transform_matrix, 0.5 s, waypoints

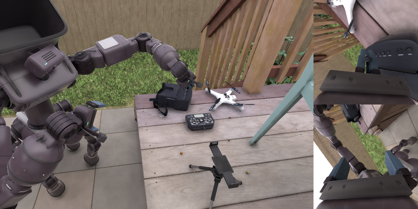R 666 -7 984, -22 83 -52, 0 -53 -85, 93. L 794 552 892, 16 61 -77, -33 -71 -63, 7. Camera 1159 -308 1483, -44 64 -63, 81 59 2
right matrix: 0.976 0.002 -0.216 0.666 0.185 -0.531 0.827 -0.007 -0.113 -0.847 -0.519 0.984; gripper: 0.093
left matrix: 0.930 -0.328 0.164 0.794 -0.357 -0.706 0.612 0.552 -0.085 -0.628 -0.774 0.892; gripper: 0.007

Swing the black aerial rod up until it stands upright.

right matrix: 0.976 0.002 -0.216 0.665 0.184 -0.531 0.827 -0.007 -0.113 -0.848 -0.519 0.984
left matrix: 0.929 -0.335 0.159 0.795 -0.358 -0.704 0.613 0.550 -0.094 -0.626 -0.774 0.890; gripper: 0.000
